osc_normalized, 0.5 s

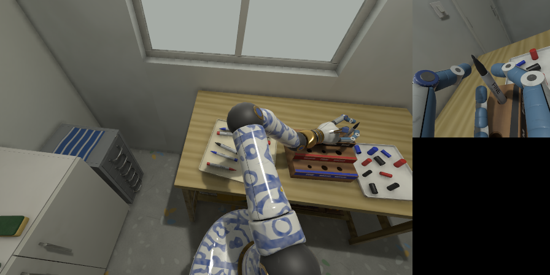R 582 -352 178, 39 -92 1, -44 -20 -87, 32, tips 0 -24 147, 21 12 147, -21 12 146. Base. Camera 14 161 751, 61 8 -79, 13 -99 0

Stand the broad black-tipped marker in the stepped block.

[-0.052, 0.128, 0.034, 0.007, 0.001, 0.001, 0.54, 0.000, 0.000, 0.000, 0.000, 0.000, 0.000, 0.000, 0.000, 0.000, 0.000, 0.000, 0.000]
